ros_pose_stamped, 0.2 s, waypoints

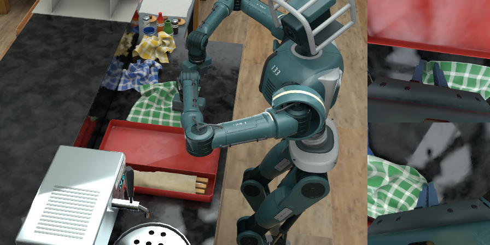R 409 -147 29, 0 0 -100, -70 -71 0, 3. L 406 69 14, 1 0 -100, 99 -10 1, 23. Base. Camera 204 1533 1359, 11 -73 -67, -99 -16 1
right_pose: {position: {x: 0.4087, y: -0.1469, z: 0.0292}, orientation: {x: -0.925, y: 0.379, z: -0.002, w: 0.002}}
right_gripper: {position: 0.0028}
left_pose: {position: {x: 0.4060, y: 0.0686, z: 0.0136}, orientation: {x: 0.742, y: 0.671, z: 0.002, w: 0.002}}
left_gripper: {position: 0.0233}
base: {forward: 0.0000, left: 0.0000, turn_left: 0.000}

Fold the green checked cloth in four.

right_pose: {position: {x: 0.4091, y: -0.1469, z: 0.0289}, orientation: {x: -0.926, y: 0.379, z: -0.001, w: 0.002}}
right_gripper: {position: 0.0038}
left_pose: {position: {x: 0.4088, y: 0.0685, z: 0.0106}, orientation: {x: 0.742, y: 0.671, z: 0.003, w: 0.002}}
left_gripper: {position: 0.0183}
base: {forward: 0.0001, left: 0.0001, turn_left: 0.000}
